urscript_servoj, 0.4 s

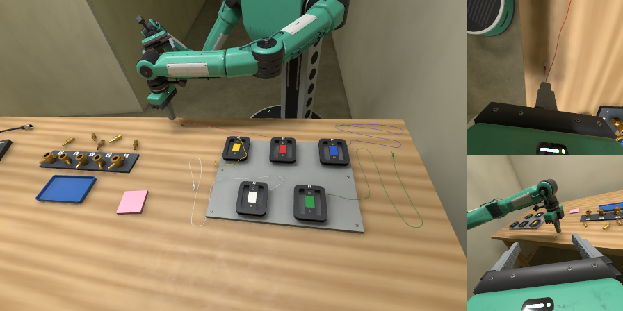R joints 26 27 8 114 -86 79 -26, 574 -230 184, 39 91 -16, 90 -41 -14, 110. L joints 88 5 -85 57 -94 93 -11, 720 -13 49, 0 0 -100, 89 46 0, 0. Torso joints 494. Camera 1005 723 586, -40 -55 -74, -71 70 -13
servoj([0.4519, 0.4672, 0.1472, 1.9926, -1.5069, 1.3872, -0.4511]) # right
rq_move(0) # right
servoj([1.5415, 0.0877, -1.4914, 0.9915, -1.6422, 1.6156, -0.1964]) # left
rq_move(255) # left
set_torso([0.494])

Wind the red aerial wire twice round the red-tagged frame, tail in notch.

servoj([1.5434, 0.0558, -1.4927, 0.9475, -1.6434, 1.6125, -0.2080]) # left
